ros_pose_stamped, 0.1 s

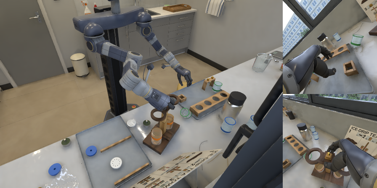R 679 -180 269, -11 55 -83, 98 17 -1, 36, tips 15 20 124, 24 71 125, 7 71 125, -10 43 56, -22 42 51. L 542 200 120, 42 -1 -91, -91 1 -42, 42, tips 15 -18 124, 24 -75 125, 6 -76 126, -10 -40 66, -21 -40 59. Base. Camera 1023 -638 800, -58 50 -64, 66 75 -1
right_pose: {position: {x: 0.6793, y: -0.1804, z: 0.2686}, orientation: {x: -0.615, y: -0.732, z: -0.187, w: 0.229}}
right_gripper: {position: 0.0362}
right_thumb: {thumb_x: 0.0153, thumb_y: 0.0196, thumb_z: 0.1244}
right_index: {index_x: 0.0242, index_y: 0.0708, index_z: 0.1255}
right_middle: {middle_x: 0.0067, middle_y: 0.0708, middle_z: 0.1255}
right_ring: {ring_x: -0.0099, ring_y: 0.0428, ring_z: 0.0555}
right_little: {little_x: -0.0218, little_y: 0.0418, little_z: 0.0508}
left_pose: {position: {x: 0.5417, y: 0.1999, z: 0.1204}, orientation: {x: -0.685, y: 0.696, z: -0.156, w: 0.150}}
left_gripper: {position: 0.0420}
left_thumb: {thumb_x: 0.0152, thumb_y: -0.0183, thumb_z: 0.1243}
left_index: {index_x: 0.0235, index_y: -0.0752, index_z: 0.1252}
left_middle: {middle_x: 0.0062, middle_y: -0.0755, middle_z: 0.1256}
left_ring: {ring_x: -0.0098, ring_y: -0.0398, ring_z: 0.0659}
left_little: {little_x: -0.0209, little_y: -0.0395, little_z: 0.0591}
base: {forward: 0.0000, left: 0.0000, turn_left: 0.000}

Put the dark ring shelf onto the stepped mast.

right_pose: {position: {x: 0.6796, y: -0.1807, z: 0.2323}, orientation: {x: -0.615, y: -0.731, z: -0.187, w: 0.228}}
right_gripper: {position: 0.0215}
right_thumb: {thumb_x: 0.0174, thumb_y: 0.0466, thumb_z: 0.1173}
right_index: {index_x: 0.0221, index_y: 0.0583, index_z: 0.1225}
right_middle: {middle_x: 0.0056, middle_y: 0.0581, middle_z: 0.1215}
right_ring: {ring_x: -0.0100, ring_y: 0.0426, ring_z: 0.0556}
right_little: {little_x: -0.0213, little_y: 0.0410, little_z: 0.0512}
left_pose: {position: {x: 0.5418, y: 0.1997, z: 0.1204}, orientation: {x: -0.685, y: 0.696, z: -0.155, w: 0.150}}
left_gripper: {position: 0.0422}
left_thumb: {thumb_x: 0.0153, thumb_y: -0.0183, thumb_z: 0.1243}
left_ring: {ring_x: -0.0099, ring_y: -0.0397, ring_z: 0.0658}
left_little: {little_x: -0.0207, little_y: -0.0396, little_z: 0.0591}
base: {forward: 0.0002, left: -0.0001, turn_left: 0.000}
